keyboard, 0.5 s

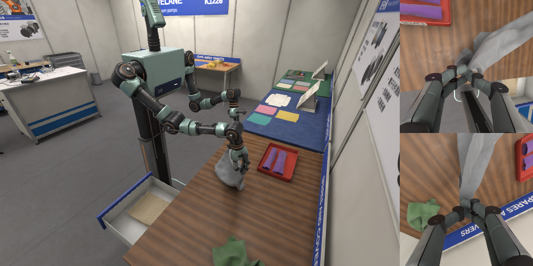R 203 644 642, 26 97 -5, 82 -19 54, 0, tips 0 0 143, 12 -3 145, -12 -2 146. L 218 624 994, 6 95 -30, -59 -21 -78, 0, tips 0 6 144, 12 -6 146, -12 -5 145. Base. Camera 1716, -1 55 84, 100 2 0

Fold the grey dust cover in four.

R> d31 r39 s15 k2 q2 l7 middle 0 0 1 L> d14 r32 s17 k5 q2
